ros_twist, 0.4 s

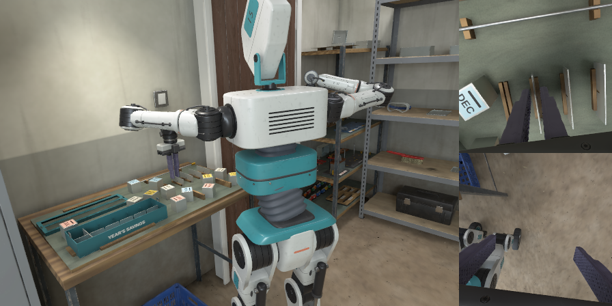R 288 -330 219, 0 0 -100, 0 -100 0, 128. L 509 289 54, 0 0 -100, 40 -92 0, 17. Base. Camera -864 523 566, 89 -34 -29, -37 -93 -6

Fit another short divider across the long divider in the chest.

right_twist: {linear: {x: 0.000, y: 0.000, z: 0.000}, angular: {x: 0.00, y: 0.00, z: 0.00}}
right_gripper: {position: 0.128}
left_twist: {linear: {x: -0.001, y: 0.001, z: -0.026}, angular: {x: 0.00, y: 0.00, z: 0.00}}
left_gripper: {position: 0.017}
cmd_vel: {linear: {x: 0.000, y: 0.000}, angular: {z: 0.000}}
